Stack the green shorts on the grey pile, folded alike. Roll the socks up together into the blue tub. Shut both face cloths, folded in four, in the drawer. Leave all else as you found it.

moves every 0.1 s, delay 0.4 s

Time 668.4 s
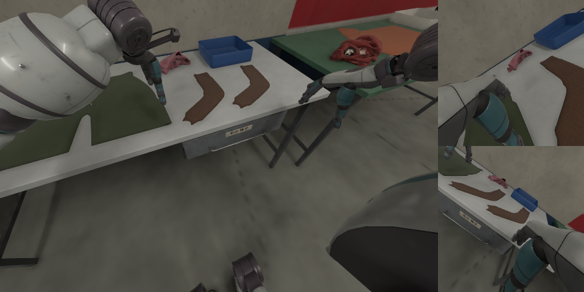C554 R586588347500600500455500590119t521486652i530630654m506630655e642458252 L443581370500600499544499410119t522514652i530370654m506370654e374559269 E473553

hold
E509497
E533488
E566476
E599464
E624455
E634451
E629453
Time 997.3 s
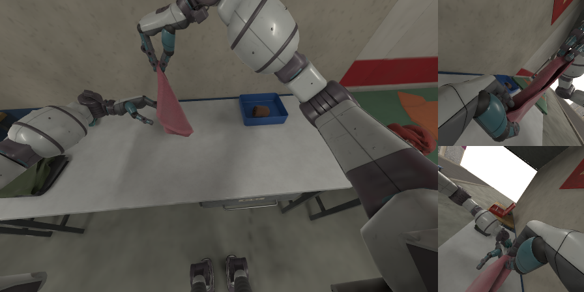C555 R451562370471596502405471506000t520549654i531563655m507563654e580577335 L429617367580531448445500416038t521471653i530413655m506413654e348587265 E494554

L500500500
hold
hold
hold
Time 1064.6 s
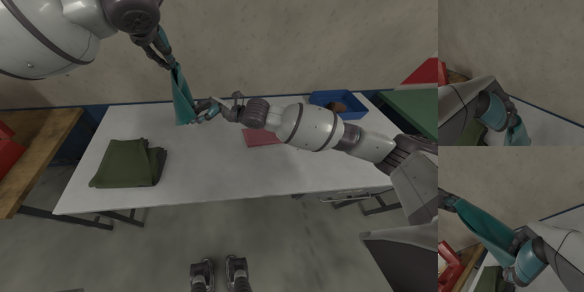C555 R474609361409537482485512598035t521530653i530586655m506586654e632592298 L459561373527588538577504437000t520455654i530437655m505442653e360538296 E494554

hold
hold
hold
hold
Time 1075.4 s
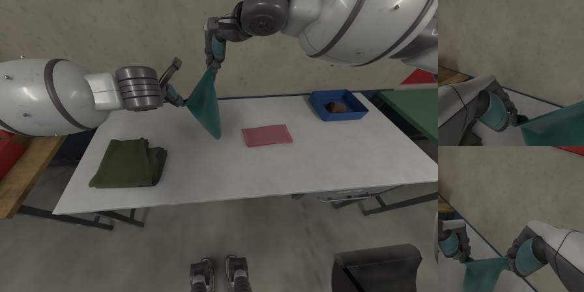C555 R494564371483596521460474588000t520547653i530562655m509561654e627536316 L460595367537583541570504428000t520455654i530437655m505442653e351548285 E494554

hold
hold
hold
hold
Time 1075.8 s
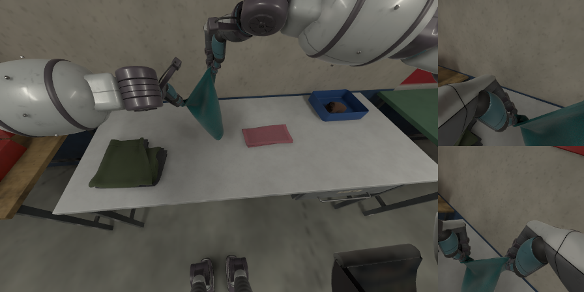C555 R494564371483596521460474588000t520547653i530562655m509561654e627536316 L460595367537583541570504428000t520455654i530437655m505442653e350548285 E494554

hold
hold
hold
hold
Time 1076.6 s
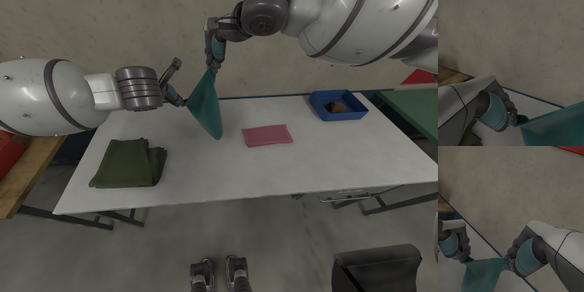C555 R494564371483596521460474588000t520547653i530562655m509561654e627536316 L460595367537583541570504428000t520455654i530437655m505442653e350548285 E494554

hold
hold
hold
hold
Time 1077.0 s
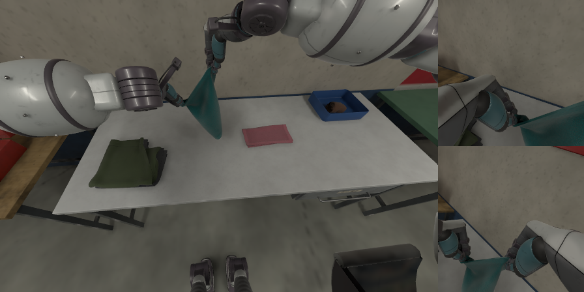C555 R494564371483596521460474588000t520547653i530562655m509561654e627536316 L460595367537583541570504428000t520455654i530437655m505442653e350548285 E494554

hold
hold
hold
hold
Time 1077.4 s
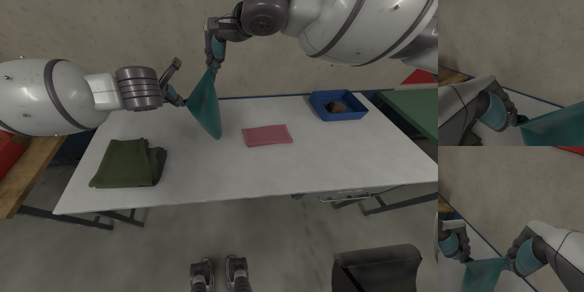C555 R494564371483596521460474588000t520547653i530562655m509561654e627536316 L460595367537583541570504428000t520455654i530437655m505442653e350548285 E494554

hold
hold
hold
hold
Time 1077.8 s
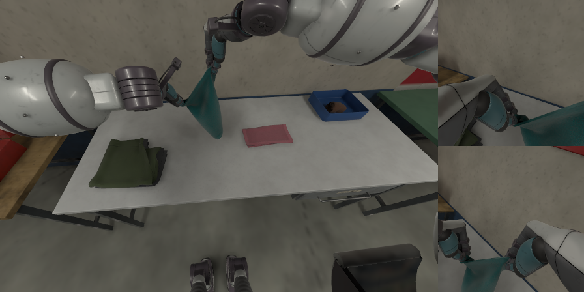C555 R494564371483596521460474588000t520547653i530562655m509561654e627536316 L460595367537583541570504428000t520455654i530437655m505442653e350548285 E494554

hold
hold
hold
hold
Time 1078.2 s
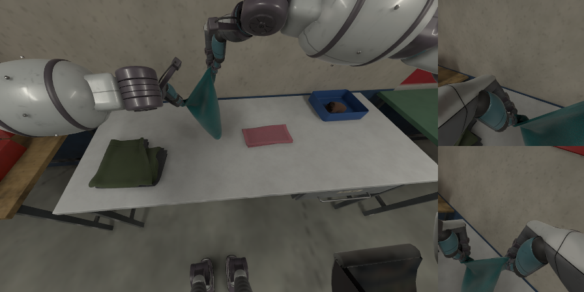C555 R494564371483596521460474588000t520547653i530562655m509561654e627536316 L460595367537583541570504428000t520455654i530437655m505442653e350548285 E494554

L500503500
L505503500500502500500
L510504501501504499500
L512504502501504499500
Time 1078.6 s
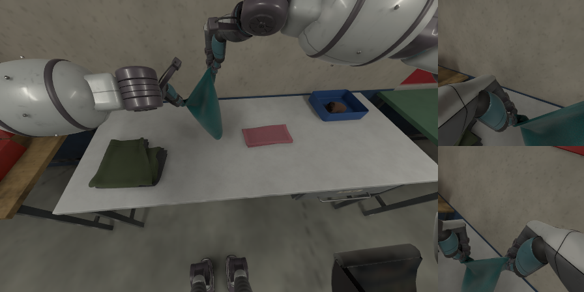C555 R494564371483596521460474588000t520547653i530562655m509561654e627536316 L460595367537583541570504428000t520455654i530437655m505442653e350548285 E494554

L512503502501504499500
L513501502501505499500e502500503
L512501502501505499500e502500503
L507501502501503499500e501500502
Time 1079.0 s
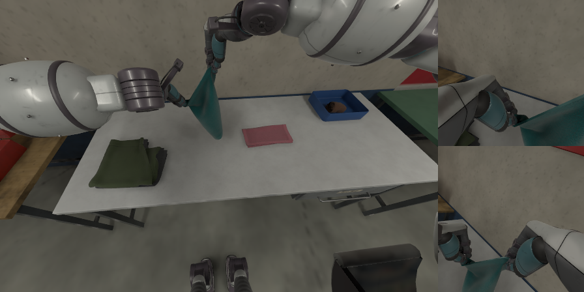C555 R495563371483596521460474588000t520547653i530562655m509561654e627536316 L463595367540582540567504426000t520455654i530437655m505442653e351549286 E494554

hold
L500499500
hold
hold
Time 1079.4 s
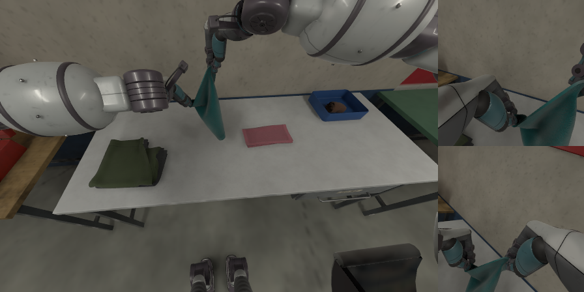C555 R495563371483596521460473588000t520547653i530562655m509561654e628535316 L468596368543581538563503422000t520455654i530437655m505442653e352549287 E494554

R499500499 L501500500501502499500t506460482i498527487m502508495
R499500499500499500500 L501499500501504499500t504475490i499512495m501498498
R498500499 L500499500501504499500t502501498i500491500m500486501
R498500499499499500500 L499499500501504498500t501518500i499479501m500472503
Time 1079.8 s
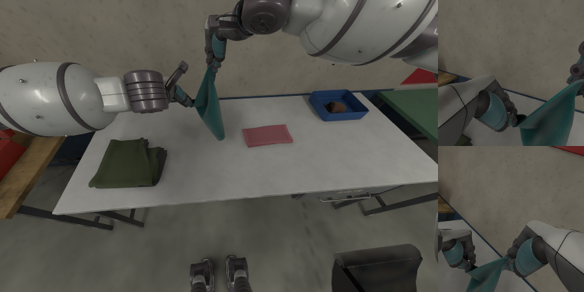C555 R495563371483596521460473588000t520547653i530562655m509561654e628535316 L468596368544581539562503422000t520455654i530437655m505442653e353549287 E494554

R499500499499499499500 L499499499501505498500t501522500i500477499m501475501
R499500499500498499500 L499498499502506498500i500482499m501482500
R499500500500498500500 L498498499502506498500t500506500i500493499m500494500
R500500500500497500500 L497497498501506498500m500499500
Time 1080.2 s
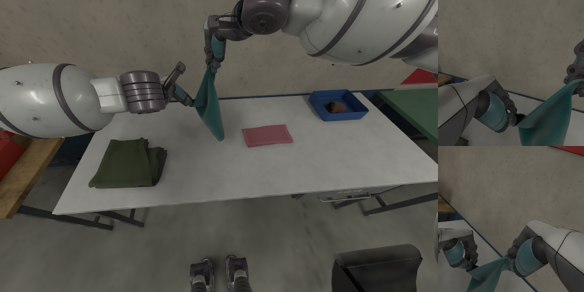C555 R494563371482596521460474588000t520547653i530562655m509561654e627536316 L468595368547580537559504419001t521454652i530431656m505433653e351550286 E494554

R501500500500496500500 L494496497501506497500t500499500i500501500
R501500500500496499500 L491495496502507497500t500499500
R500500500500496499500 L488494495502508496500
R499499500501496500500 L485493495502508496500
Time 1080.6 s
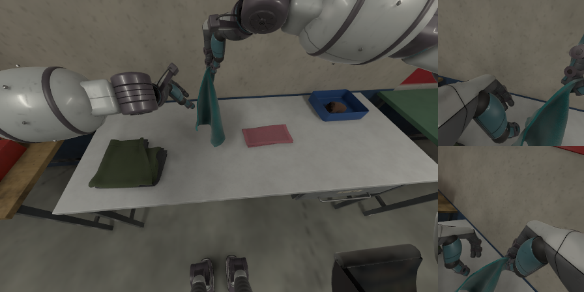C555 R494563371482596520457474587000t520547653i530562655m509561654e627536316 L468595367552578535552504415042t521474653i530411655m506410655e348550281 E494554

R500500500501495500500 L484495496502508496500e484494470
R500500500500494499500 L484497497502508496500
R501500501500492499500 L484500498501508495500
R501500501501490500500 L484504499500509494500
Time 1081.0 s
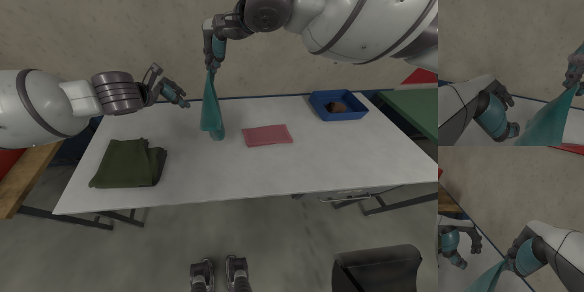C555 R494563370482597519452475584000t520547653i530562655m509561654e628536316 L464592366559575531543504410041t521473653i530411655m506411654e342550272 E494554

R501500501501489500500 L484507499500509494500
R500499500500489499500e504498496 L483509499501508495500
R500498500500489499500 L484511498501508495500
R500498500501488500500 L484513499501509494500
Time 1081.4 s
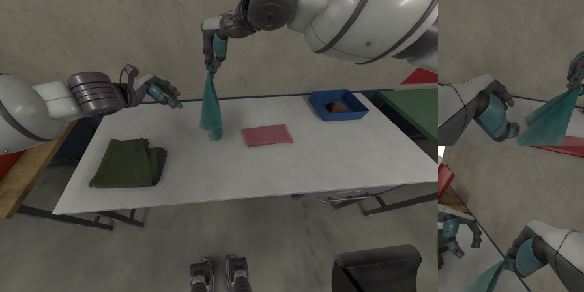C555 R494563371481597518443474578000t520547653i530562655m509561654e630536315 L458591364567570525531503405041t521473653i530411655m506411654e336548260 E494554

R501500501501488500500 L487514499500509494500
R501499502500489500500 L489513500500509494500
R500499501500489500500 L493511500500508495500
R500500501500489500500 L494510501500507495500e501485505
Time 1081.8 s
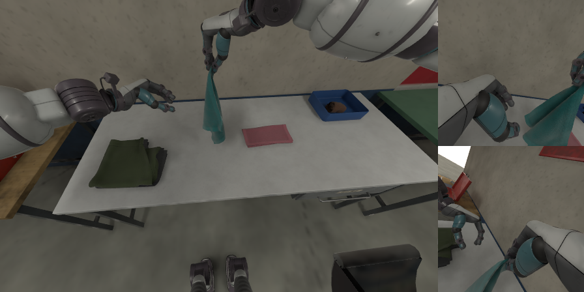C555 R494563371480597516431474568000t520547653i530562655m509561654e632536313 L451596363575565516519502402041t521473653i530411655m506411654e333548251 E494554

R500500500500490500500 L495509501500505496500e502491506
R501499500500492500500 L496507502500504497500e501501503
R500499500500493500500 L497507501499504498500e500510500
R500500500500493500500 L497506501499505497500e500518499
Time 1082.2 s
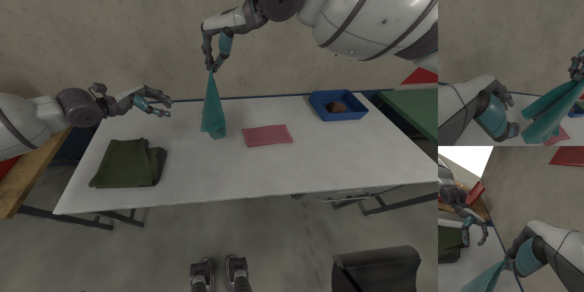C555 R494563371478597513420474555000t520547653i530562655m509562654e633538312 L448601362581558506506501400041t521473653i530411655m506411654e332546248 E494554

R500500500500492499500e498500501 L497507501500505497500e500525497
R500500501500492500500 L498508501500505496500e501525497
R500498501501492500500 L498506502500504496500e502522499
R500502500500492500500 L498508501499504497500e502519500
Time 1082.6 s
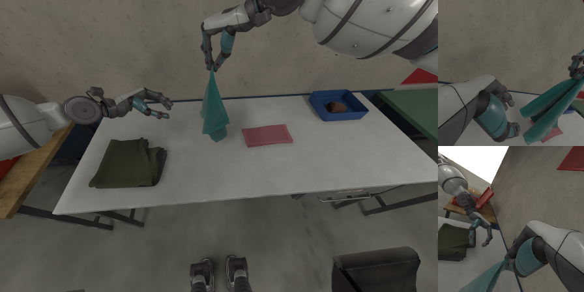C555 R494562371476597511414474545000t520547653i530562655m509562654e633539312 L446603363584554500500501400041t521473653i530411655m506411654e332545249 E494554

R500500500500493500500 L499506501500504497500e502515501
R500498501500494500500 L499504502500504497500e502512502
R500501500500494500500 L499506501500503497500
R500500500500494500500 L499505501500503498500
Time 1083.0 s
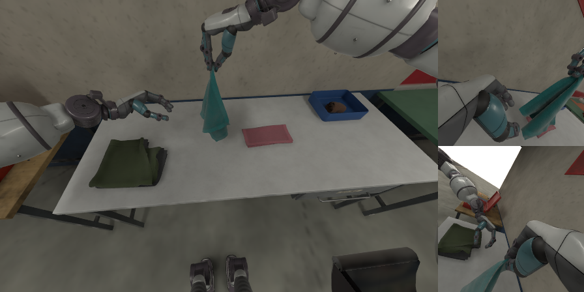C555 R494562371476597509410474534000t520547653i530562655m509562654e632540313 L445607363587550494493500400041t521473653i530411655m506411654e333555249 E494554

R500499500500495500500 L500504501500503498500
R500499500500496500500 L500504501500503498500
R500500500500496500500 L499504501499502498500
R500500500500497500500 L500502501
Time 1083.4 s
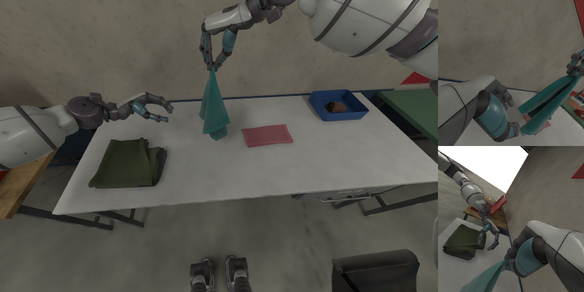C555 R494562371475597507407474525000t520547653i530562655m509562654e631542314 L445608364588546489488501401041t521473653i530411655m506411654e333560249 E494554

L501501500500501499500
L500500500
hold
hold
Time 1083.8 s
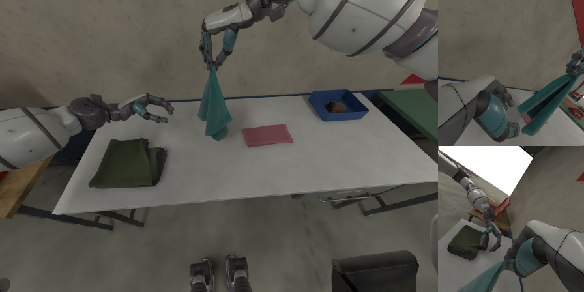C555 R494562371474597505406474520000t520547653i530562655m509562654e630543315 L444610364589544486484501401041t521473653i530411655m506411654e334564250 E494554

hold
hold
hold
hold
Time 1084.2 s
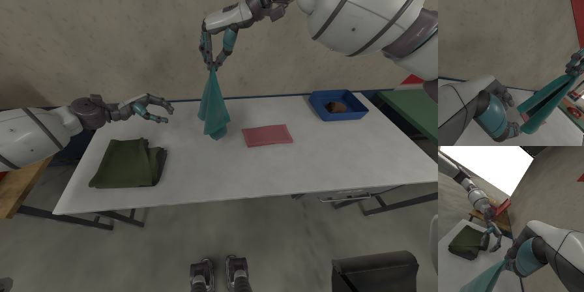C555 R494562371474597505405474519000t520547653i530562655m509562654e629543315 L445610364589543485483501401041t521473653i530411655m506411654e335565250 E494554

hold
hold
hold
hold
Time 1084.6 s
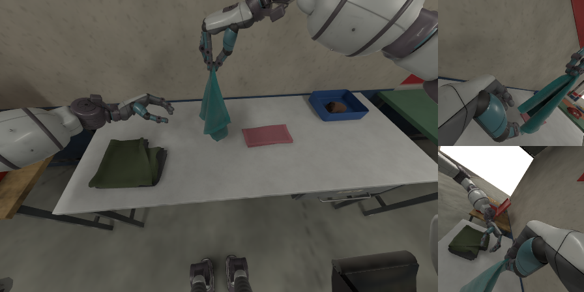C555 R494562371474597505405474519000t520547653i530562655m509562654e630543315 L445610364589543485483501401041t521473653i530411655m506411654e335565250 E494554

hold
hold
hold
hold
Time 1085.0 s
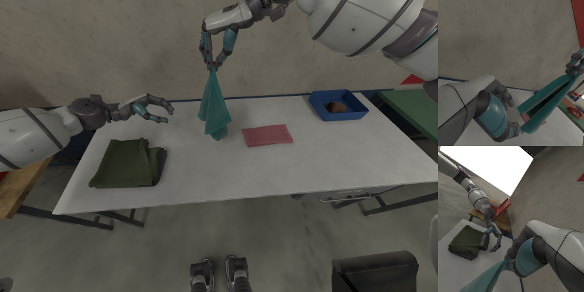C555 R494562371474597505405474519000t520547653i530562655m509562654e630543315 L445610364589543485483501401041t521473653i530411655m506411654e335565250 E494554

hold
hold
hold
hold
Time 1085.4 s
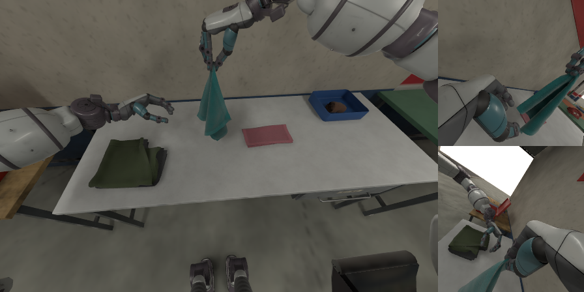C555 R494562371474597505405474519000t520547653i530562655m509562654e630543315 L445610364589543485483501401041t521473653i530411655m506411654e335565250 E494554

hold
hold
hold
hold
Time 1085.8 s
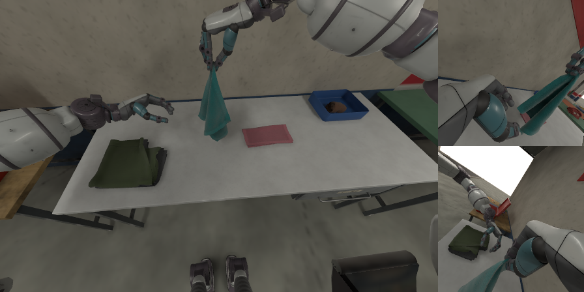C555 R494562371474597505405474519000t520547653i530562655m509562654e630543315 L445610364589543485483501401041t521473653i530411655m506411654e335565250 E494554

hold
R500500501500502500500 L500500500500499500500
R500500502500505500500e502493498 L500500500500498500500
R500499502500507500500 L500500500500498500500
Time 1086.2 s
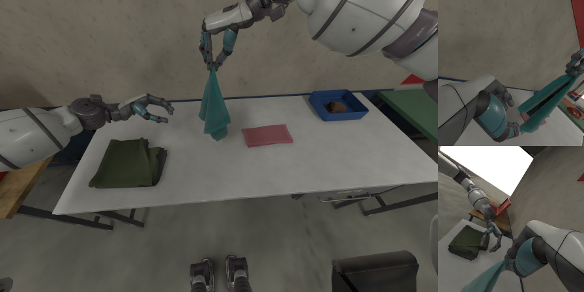C555 R494562371474597505405474519000t520547653i530562655m509562654e630543315 L445610364589543485483501401041t521473653i530411655m506411654e335565250 E494554

R500498502500507500500 L501500499500498500500
R500500502499507500500 L501500499500498500500
R500500503500507500500 L500500500500498500500
R500500503500508500500 L500500500500498500500
R500500503500509500500 L500500500500497500500
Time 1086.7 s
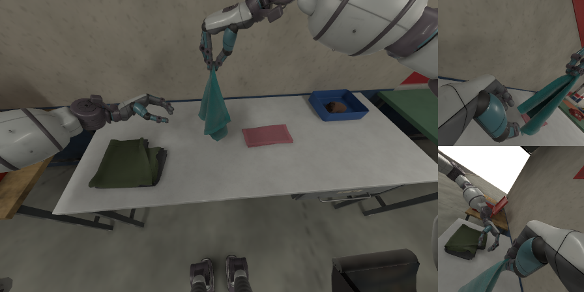C555 R494562372475597506407474525000t520547653i530562655m509562654e630541314 L445610364589543487485501401041t521473653i530411655m506411654e334564249 E494554

R501500503500509500500 L500500500500497500500
R501500503500509500500 L500500499500497500500
R500500503499510500500 L501500499500497500500
R500500504500511500500 L501500500500497500500
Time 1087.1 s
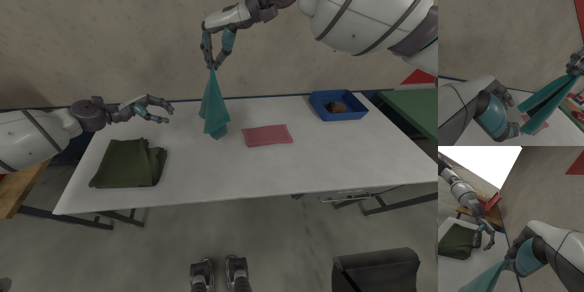C555 R494562373476597508410474536000t520547653i530562655m509562654e631540313 L445610364590543490488501401041t521473653i530411655m506411654e334564249 E494554

R500499504500511500500e500491499 L500500501500497500500
R500500504500512500500 L500500500500497500500
R500499504500513500500 L501499500500496500500
R500501504499513500500 L501501499500496500500
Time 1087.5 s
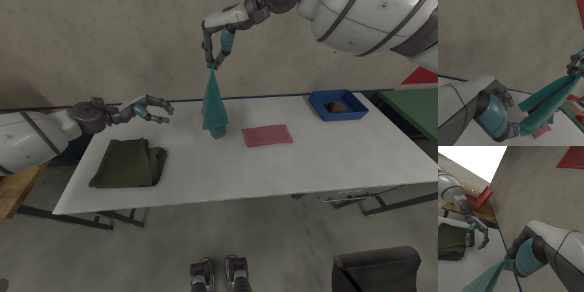C555 R494562374477597511416475548000t520547653i530562655m509562654e632538313 L445610364590543494493500400041t521473653i530411655m506411654e333563248 E494554

R500499505499514500500 L501500500500496500500
R499500505500514500500 L501500500500496500500
R499500505500515499500 L501500500500496500500
R500500505500516499500 L501501500500496500500
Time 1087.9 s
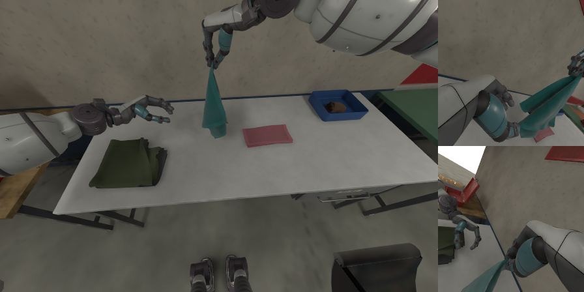C555 R494562377479597514426475563000t520547653i530562655m509562654e631535313 L445610365590543498498500400041t521473653i530411655m506411654e333561247 E494554

R500499505500516500500e490491507 L501500500500495500500
R499500505499516500500e488492509 L502500500499495500500
R499500505499517500500e485494511 L502500500500495500500
R500500506499518499500 L501501500500495500500
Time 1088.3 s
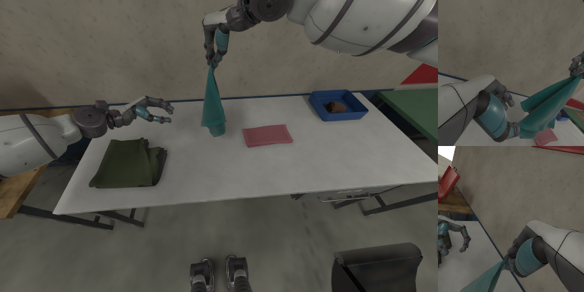C555 R494562379482597517441476577000t520547653i530562655m509562654e628534315 L446610365590543504504500400041t521473653i530411655m506411654e333558247 E494554

R499500506500518499500 L502500500500495500500
R499499505500517499500 L502499500500495500500
R499501505499517500500 L502501500500495500500
R499500505499518501500e481492511 L502501500500495500500
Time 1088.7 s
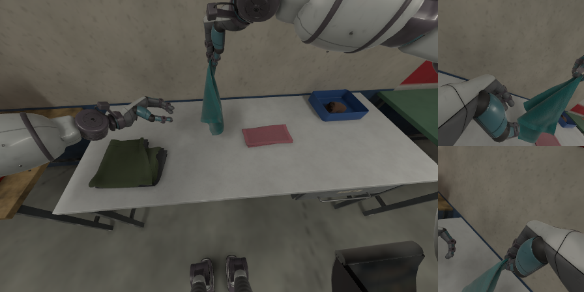C555 R494562381486597520462476589000t520547653i530562655m509562654e624531319 L446610365590543510511500401041t521473653i530411655m506411654e332551249 E494554

R499500505499518501500 L502500501500495500500
R499499505500517501500 L501499501500495500500e503486508
R499501506500517501500 L502501500500495500500
R499500506499517501500 L503500501500495500500
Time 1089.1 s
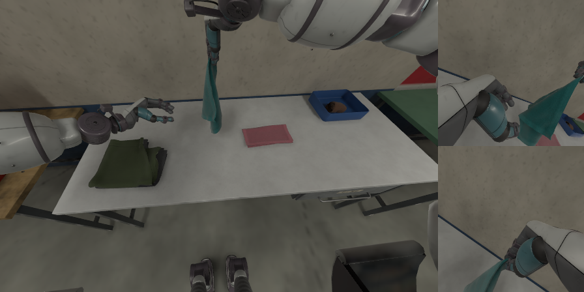C555 R495562383491597521482477596000t521547653i530562655m509562654e616529324 L447610365589542516518500402041t521473653i530411655m506411654e333544252 E494554

R499501505499516501500 L502501501500495500500
R499500505499516500500 L502500501500495500500
R499500504499515500500e479495509 L503500500500496500500
R499500504500515501500e481493507 L502500500500496500500
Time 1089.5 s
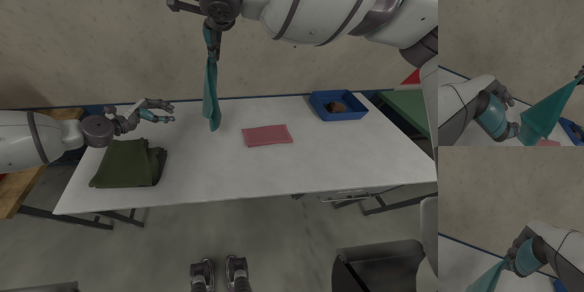C555 R494562386494597523511478597000t521547653i530562655m509562654e608527328 L448610366587542524526501404041t521473653i530411655m506411654e334539256 E494554

R500500504500514501500e483488505 L502500501500495500500
R499499504499513501500e483481503 L502500501500496500500
R500500504499513501500e483478502 L503501500500496500500
R499500504500513501500e484476501 L503500500500496500500
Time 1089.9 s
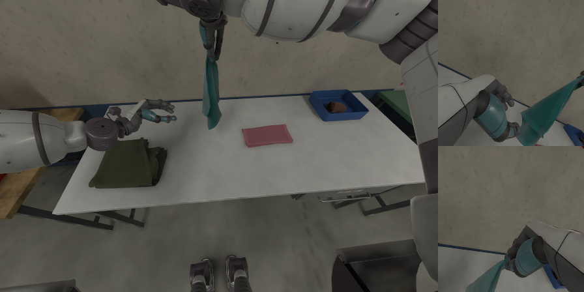C555 R494562388497598522534480592000t521547653i530562655m509562654e600526332 L449610366586542530533500406041t521473653i530411655m506411654e335537258 E494554

R500500503500512501500e485477500 L502501500500497500500
R499499503500511501500e485477499 L501499501500497500500
R500498503499510501500e485477498 L502499501500497500500
R500500503499509500500e485479498 L502500501500497500500
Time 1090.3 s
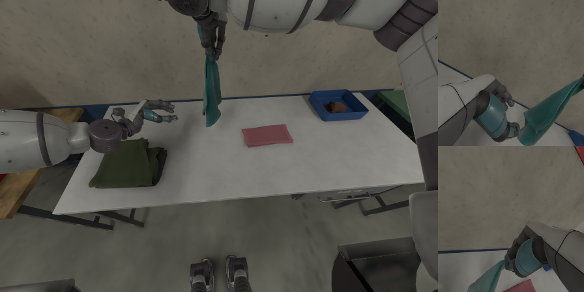C555 R494562390499598522550482585000t521547653i530562655m509561654e593520334 L449610367584542535538500408041t521473653i530411655m506411654e336536261 E494554

R500500503500509500500e486484499 L502501500500497500500
R499500502500509501500e486488500 L502500501500497500500
R499500502499508501500e489491500 L502501501500497499500
R500499503500508501500e489489499 L502500501
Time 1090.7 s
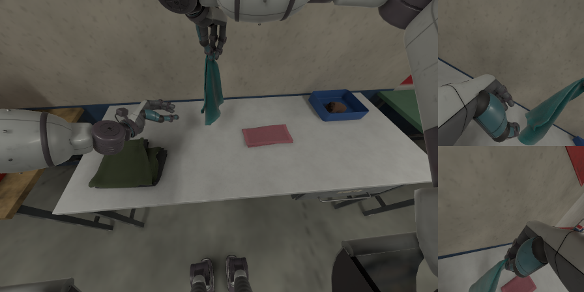C555 R494562391502598521566483574000t521547654i530562655m509561654e587510333 L450610367582542540544500410041t521473653i530411655m506411654e338535263 E494554

R500499502500508501500e488489499 L501499500500498500500
R499500501500507501500e490491499 L501500500500498500500
R500499502500507500500e489491499 L502500500500498500500
R500499502500506500500e491490498 L502500501500498500500
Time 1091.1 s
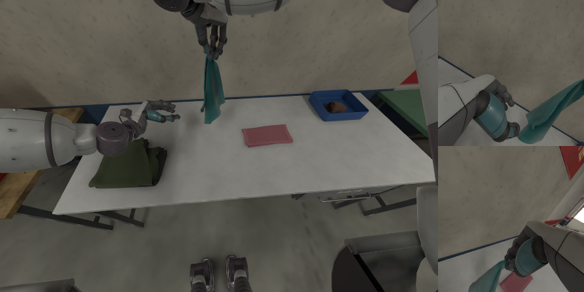C555 R494562392503598520575484565000t521547653i530562655m509561654e581504333 L451611368580541543547500412041t521473653i530411655m506411654e339535265 E494554

R500500501499504500500
hold
hold
hold
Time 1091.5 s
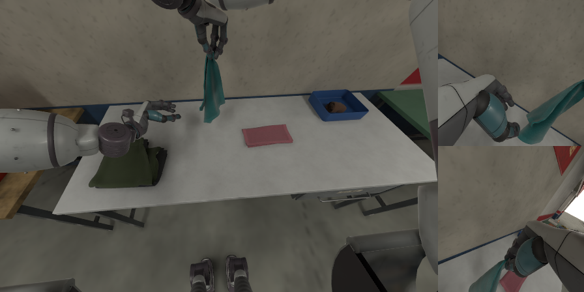C555 R494562394504598520581485556000t521547654i530562655m509561654e577500333 L451610368579541546550500413041t521473653i530411655m506411654e339535266 E494554

hold
hold
hold
hold
